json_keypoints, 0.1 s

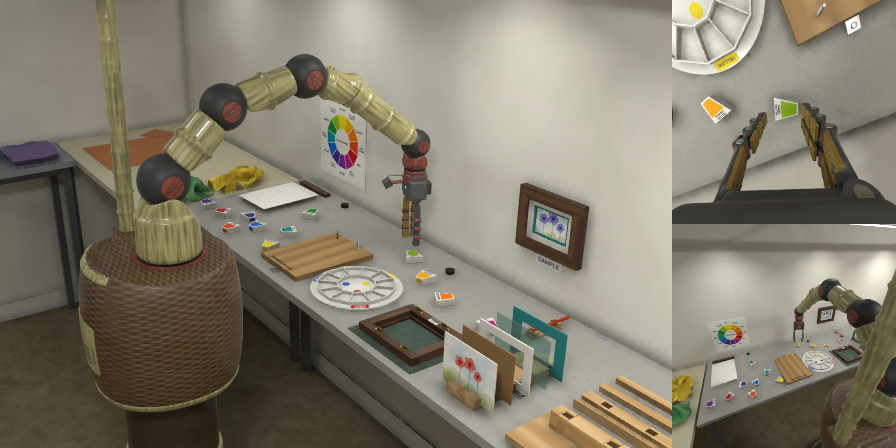R 766 56 904, 0 -1 -100, 27 96 -1, 56. Base. Camera -385 -1808 1846, 40 83 -38, 90 -44 0
{"arm": {"points": [765.4, 57.0, 1024.2, 755.7, 19.4, 904.4, 776.0, 92.7, 904.0]}, "base": [0.0, 0.0, 0.000]}

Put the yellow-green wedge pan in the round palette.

{"arm": {"points": [767.0, 59.9, 1009.2, 757.6, 22.5, 889.4, 778.0, 95.7, 889.0]}, "base": [0.2, -0.1, 0.000]}
